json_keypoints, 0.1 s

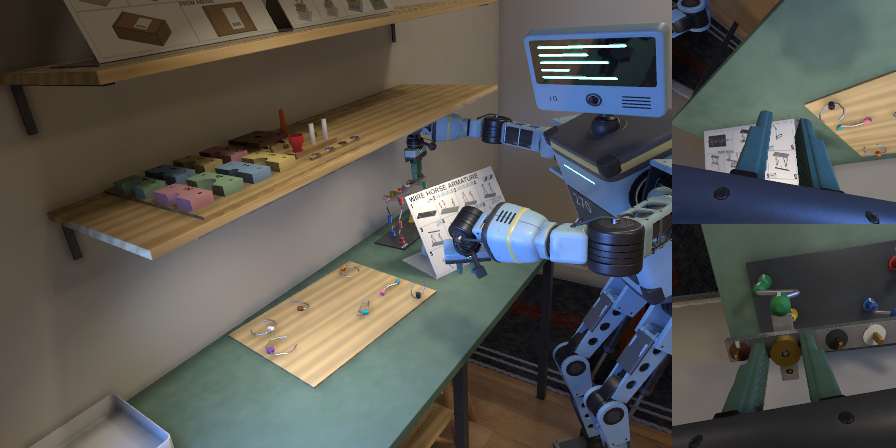R 469 -685 218, 0 1 -100, 59 81 1, 29. L 504 126 229, -12 -52 -84, 98 -18 -3, 22. Base. Camera 839 1295 916, -1 -92 -40, -99 6 -12
{"right": {"points": [468.1, -686.0, 338.1, 454.0, -705.2, 217.9, 483.1, -665.2, 218.3]}, "left": {"points": [519.1, 188.6, 329.9, 525.0, 122.4, 227.8, 483.7, 129.8, 229.2]}, "base": [0.0, 0.0, 0.000]}

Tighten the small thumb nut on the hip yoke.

{"right": {"points": [467.7, -685.8, 338.1, 459.9, -690.5, 218.0, 476.9, -679.9, 218.1]}, "left": {"points": [519.3, 188.7, 329.9, 525.1, 122.4, 227.8, 483.8, 129.9, 229.2]}, "base": [0.1, 0.1, 0.000]}
